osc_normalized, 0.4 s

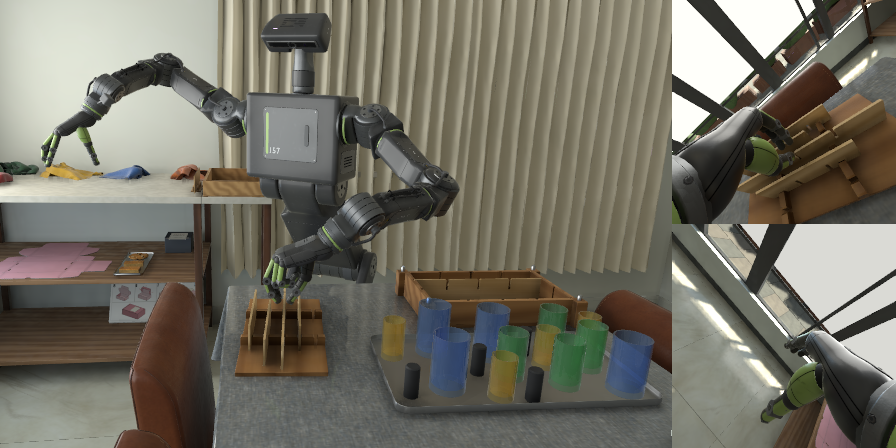R 356 -525 1007, 0 0 -100, 78 -63 0, 96, tips 15 -12 123, 21 106 124, 4 106 125, -13 107 122, -28 104 102. L 568 226 831, 9 -18 -98, -43 88 -20, 9, tips 15 -35 125, 23 -59 126, 6 -59 125, -10 -40 66, -22 -39 60. Base. Camera 1454 669 1219, -91 -35 -24, -37 93 4

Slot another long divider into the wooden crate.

[0.000, 0.000, 0.000, 0.000, 0.000, 0.000, -1.00, 0.000, 0.000, 0.000, 0.000, 0.000, 0.000, 0.000, 0.000, 0.000, 0.000, 0.000, 0.000, 0.000, 0.000, 0.000, 0.003, 0.005, -0.113, 0.000, 0.000, 0.000, 0.81, 0.000, 0.000, 0.000, 0.000, 0.000, 0.000, 0.000, 0.000, 0.000, 0.000, 0.000, 0.000, 0.000, 0.000, 0.000, 0.000, 0.000, 0.000]
